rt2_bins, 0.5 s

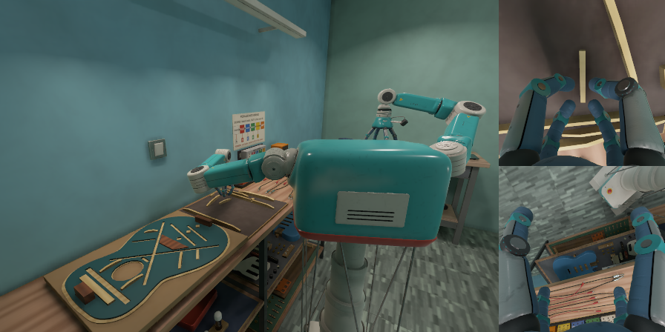R 371 -196 345, 0 0 -100, 0 100 0, 126, tips 0 -73 123, 72 0 123, 0 72 123, -72 0 123. L 361 563 65, -1 0 -100, -11 99 0, 27, tips 0 20 123, 20 0 123, 0 -20 123, -20 0 123. Base. Camera -768 257 556, 95 14 -28, 14 -99 -2

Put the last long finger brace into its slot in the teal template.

0 128 128 128 128 128 128 0 128 128 128 128 128 128 128 128 128 128 128 128 130 127 126 128 127 130 201 128 128 128 128 128 128 128 128 128 128 128 128 128 128 128
